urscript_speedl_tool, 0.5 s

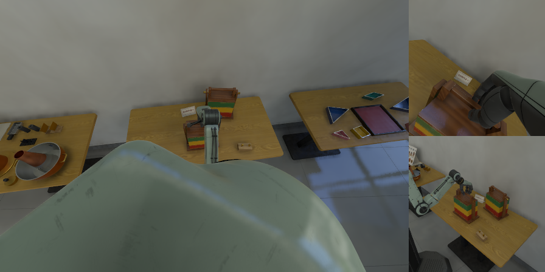R -17 709 464, -2 100 2, -17 -3 98, 16, tips 20 37 149, 28 72 151, 5 72 150, -16 71 145. Head 43 63. Camera 1728, 0 89 46, 100 0 0

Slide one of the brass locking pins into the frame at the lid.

speedl(in_tool([0.001, 0.002, -0.075, 0.00, 0.00, 0.00]), a=5)
rq_move(157)
set_thumb([-0.002, -0.022, -0.002])
set_index([0.000, 0.025, -0.002])
set_middle([0.000, 0.027, 0.000])
set_ring([0.000, 0.027, 0.000])
set_head([0.00, 0.00])
